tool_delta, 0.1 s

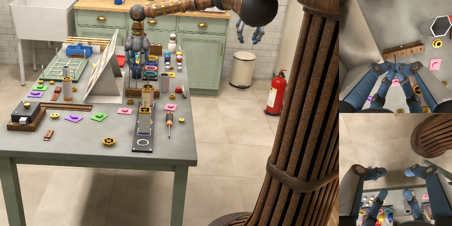R 449 565 1903, 0 100 0, -78 0 -62, 69, tips 0 -45 179, 44 0 179, 0 44 179, -44 0 179. L -119 719 1774, 0 100 0, 86 0 52, 5, tips 0 12 179, 12 0 180, 0 -12 180, -13 0 180. Base. Camera 872, 3 48 88, 100 -6 0

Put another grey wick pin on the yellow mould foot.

R500500500500500500499t500500500i500500500m500501500r499500500 L500500500500500500495t500495500i493500499m500506499r507500499
